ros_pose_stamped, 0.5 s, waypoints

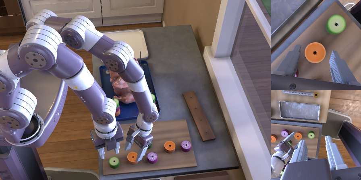R 334 -204 1134, 0 0 -100, -89 -45 0, 40. L 406 -45 868, -26 -27 -93, -71 70 0, 60. Base. Camera 465 -837 2195, -4 65 -76, 100 7 0
right_pose: {position: {x: 0.3344, y: -0.2036, z: 1.1337}, orientation: {x: -0.851, y: 0.525, z: -0.002, w: 0.002}}
right_gripper: {position: 0.0400}
left_pose: {position: {x: 0.4060, y: -0.0453, z: 0.8684}, orientation: {x: 0.378, y: -0.906, z: 0.075, w: 0.173}}
left_gripper: {position: 0.0604}
base: {forward: 0.0000, left: 0.0000, turn_left: 0.000}

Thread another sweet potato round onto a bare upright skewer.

right_pose: {position: {x: 0.3343, y: -0.2036, z: 1.1337}, orientation: {x: -0.851, y: 0.525, z: -0.002, w: 0.002}}
left_pose: {position: {x: 0.4063, y: -0.0455, z: 0.8356}, orientation: {x: 0.378, y: -0.906, z: 0.075, w: 0.172}}
base: {forward: 0.0000, left: -0.0002, turn_left: 0.000}
